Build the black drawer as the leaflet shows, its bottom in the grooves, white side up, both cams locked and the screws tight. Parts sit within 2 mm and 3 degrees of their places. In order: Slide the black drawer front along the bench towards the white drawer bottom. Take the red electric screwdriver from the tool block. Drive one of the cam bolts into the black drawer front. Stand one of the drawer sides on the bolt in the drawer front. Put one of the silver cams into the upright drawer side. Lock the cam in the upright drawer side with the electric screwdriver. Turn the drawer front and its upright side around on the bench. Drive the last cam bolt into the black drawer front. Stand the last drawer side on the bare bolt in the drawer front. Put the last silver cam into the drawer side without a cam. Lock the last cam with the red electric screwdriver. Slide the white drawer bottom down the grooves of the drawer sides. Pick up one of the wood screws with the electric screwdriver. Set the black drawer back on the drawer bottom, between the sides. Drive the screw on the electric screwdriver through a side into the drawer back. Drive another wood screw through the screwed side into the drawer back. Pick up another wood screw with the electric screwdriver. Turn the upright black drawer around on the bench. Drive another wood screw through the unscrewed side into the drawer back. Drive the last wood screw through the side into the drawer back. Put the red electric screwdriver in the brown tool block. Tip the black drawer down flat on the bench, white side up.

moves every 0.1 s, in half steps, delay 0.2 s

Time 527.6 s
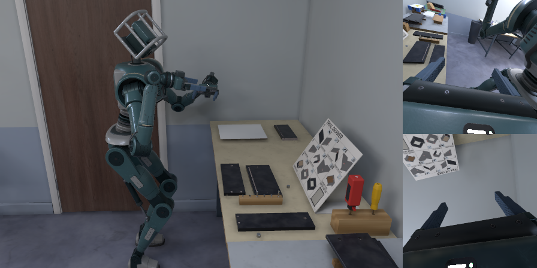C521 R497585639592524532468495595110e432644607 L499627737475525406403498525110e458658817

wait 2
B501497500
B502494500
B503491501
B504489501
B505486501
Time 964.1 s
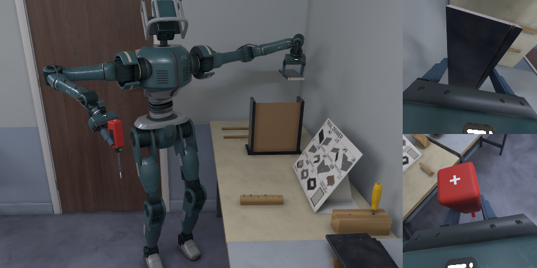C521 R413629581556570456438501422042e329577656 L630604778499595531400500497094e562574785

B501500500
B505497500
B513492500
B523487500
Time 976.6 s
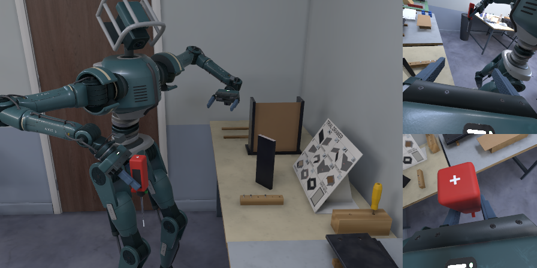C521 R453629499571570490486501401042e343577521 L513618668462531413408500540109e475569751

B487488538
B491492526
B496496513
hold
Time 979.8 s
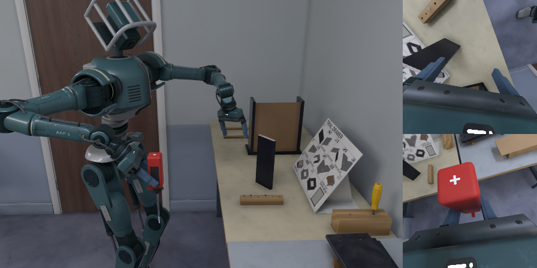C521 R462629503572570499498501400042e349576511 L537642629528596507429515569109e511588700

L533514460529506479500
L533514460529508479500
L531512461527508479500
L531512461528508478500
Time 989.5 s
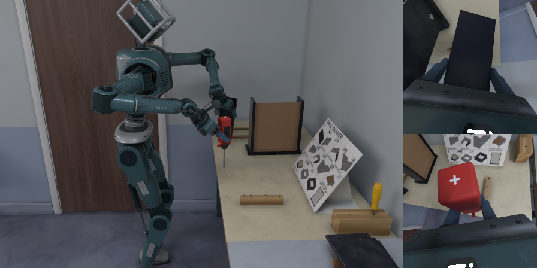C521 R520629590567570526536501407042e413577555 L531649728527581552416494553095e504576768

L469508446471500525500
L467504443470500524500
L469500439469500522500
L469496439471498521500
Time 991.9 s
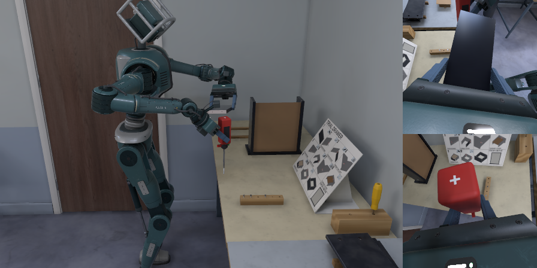C521 R520629590567570526536501407042e413577555 L522612647490557419403511520095e503598762

L549442473475472503500
L553444478475470503500
L556448482478470503500
L560450487478468503500
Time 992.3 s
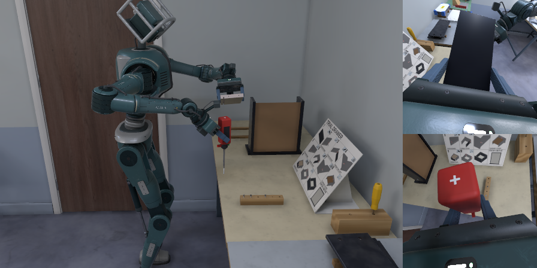C521 R520629590567570526536501407042e413577555 L532600641506541409401510498095e503597760

L560454495481468504500e505484497
L559458500483468504500
L562462508485466503500
L562468512486464505500
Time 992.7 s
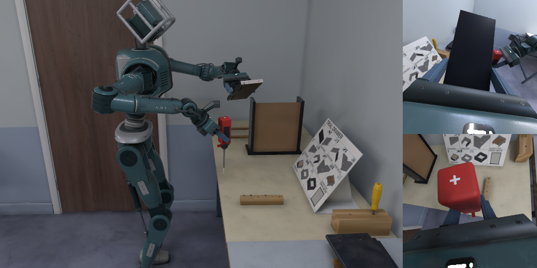C521 R520629590567570526536501407042e413577555 L545590639527529408404505473095e504595758

L563474517487464506500
L562480522491464509500
L558486527494464509500
L555492532494462509500
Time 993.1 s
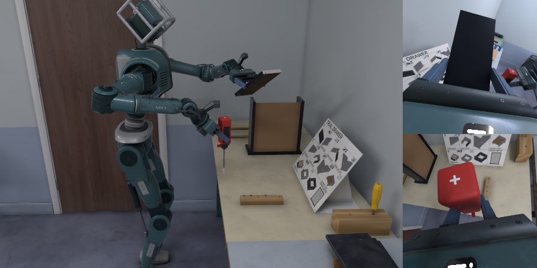C521 R520629590567570526536501407042e413577555 L559584642549523416414497449095e504597755

L551498535495462511500
L547504538499464513500
L542510542502466513500
L538514544505466514500
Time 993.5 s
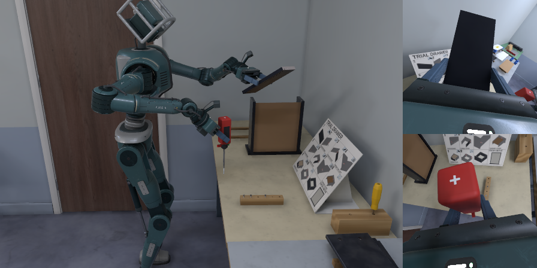C521 R520629590567570526536501407042e413577555 L570584649569526432432489427095e504600750

L532518546506468515500
L522522545505468518500
L516528547508468519500
L511530546509470520500e506482498
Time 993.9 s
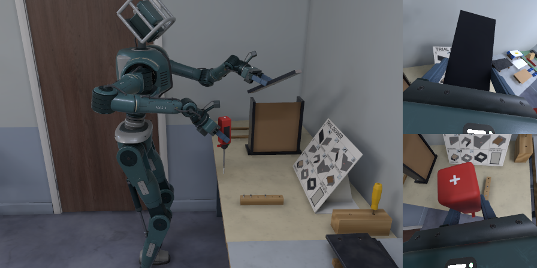C521 R520629590567570526536501407042e413577555 L577588659579537451454485413095e504600748

L503534547512474524500e509470509
L497536548513474525500e507470510
L489538547513476525500e506474505
L482538544514478527500e506470508
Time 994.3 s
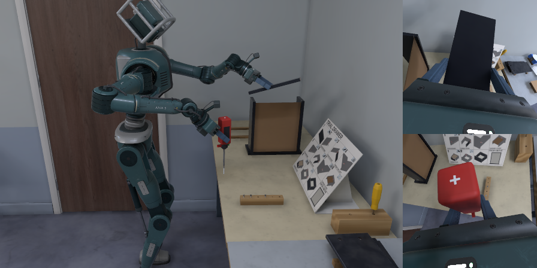C521 R520629590567570526536501407042e413577555 L579595669580553472476487404095e506595748

L476538542514480527500e507472503
L470536541515480528500
L466536539515482528500
L468532535514486527500
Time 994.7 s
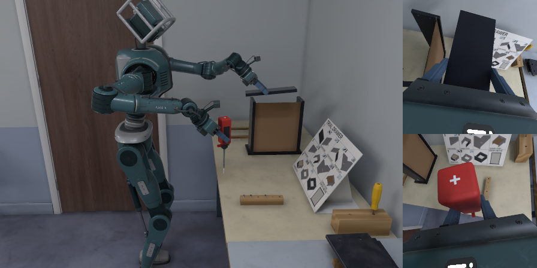C521 R520629590567570526536501407042e413577555 L574603679570570491494494400094e507590749

L479520522510492517500
L491508509
hold
hold
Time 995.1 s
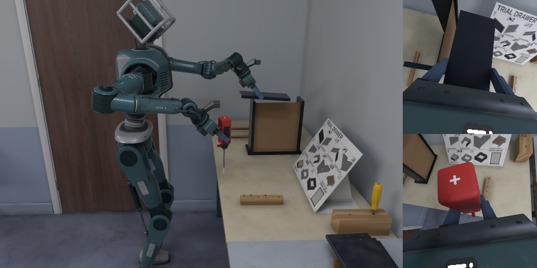C521 R520629590567570526536501407042e413577555 L570608684560580501501501400094e507590748

hold
L511502522500500500500
L521506544503500500500
L525506556
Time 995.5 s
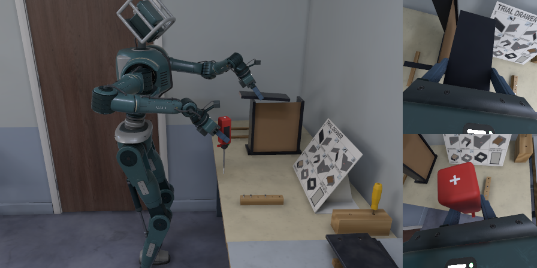C521 R520629590567570526536501407042e413577555 L570608685560580501501501400094e507590749

L524506554503500500500
L524506552504500499500
L524506552504500499500
L524508552504500499500
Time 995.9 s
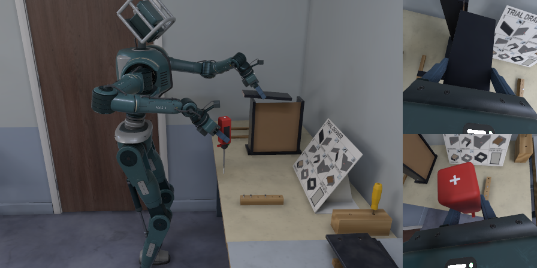C521 R520629590567570526536501407042e413577555 L576610696560580503501503400094e506591756

L521506547503500500500
L514502530
L506498513
L501498502502500499500
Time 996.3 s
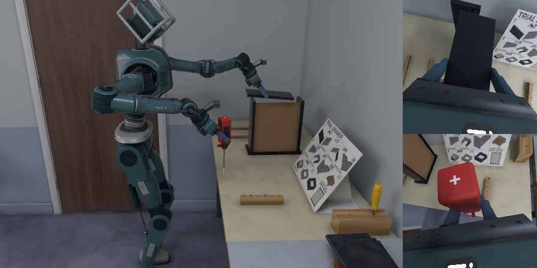C521 R520629590567570526536501407042e413577555 L580612705559580505501505400094e505591761

hold
hold
hold
hold
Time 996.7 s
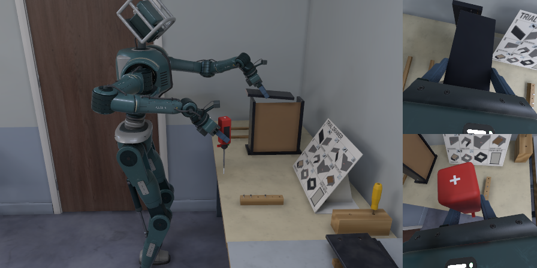C521 R520629590567570526536501407042e413577555 L580612706559580505501506400094e505590761

L497498500
hold
L498498501
hold
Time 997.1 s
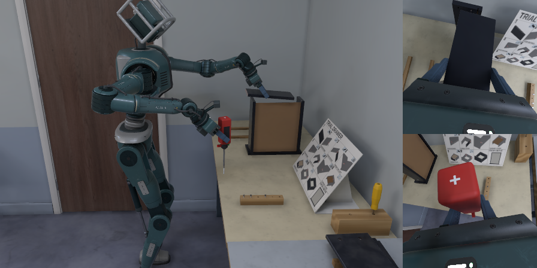C521 R520629590567570526536501407042e413577555 L580612706559580505501506400094e505591761

hold
L518502515
L535504529
L543506536
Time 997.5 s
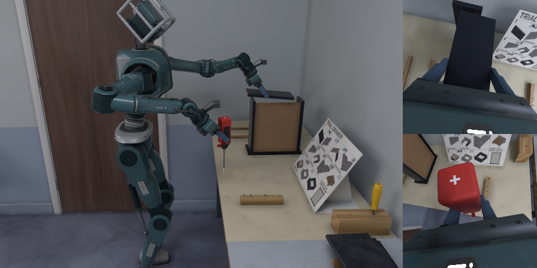C521 R520629590567570526536501407042e413577555 L581612707559580505501506400094e505590761

L540508533
L529514524
L515520511
L505520504
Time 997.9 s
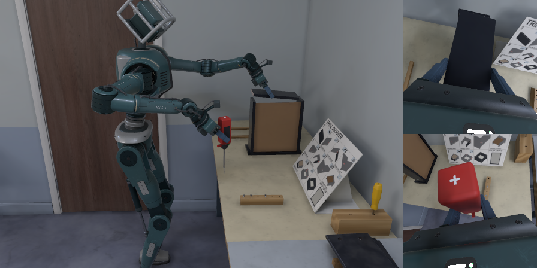C521 R520629590567570526536501407042e413577555 L590614713559580505501506400094e505590762

L503514500
L500508500
L498504501
L500500503
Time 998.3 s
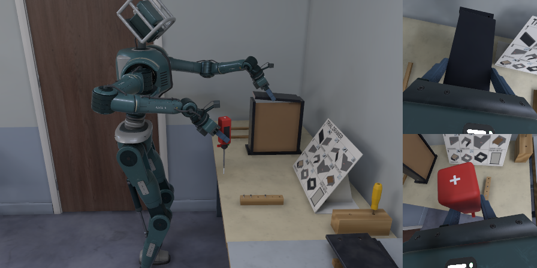C521 R520629590567570526536501407042e413577555 L591618714559580505501506400094e504591762

L499498506
L499498506
L499500506
L499500506
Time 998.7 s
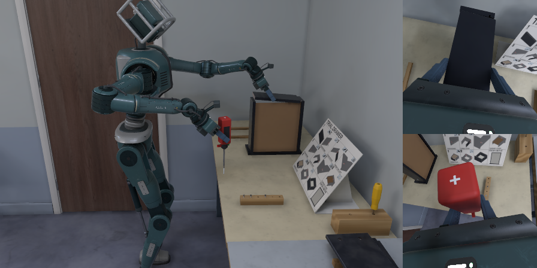C521 R520629590567570526536501407042e413577555 L591618714559580505501506400094e504592762

L499498506
L498498504
L499498506
L501500502
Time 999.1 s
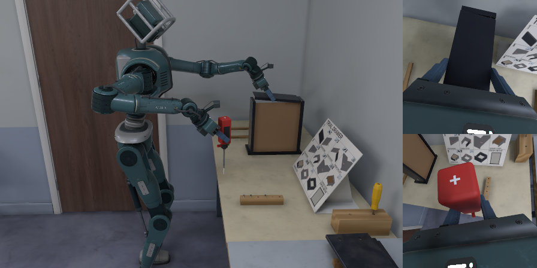C521 R520629590567570526536501407042e413577555 L591618715559580505500506400094e504592763

L504500499
L506500498
L506498498
L506498498
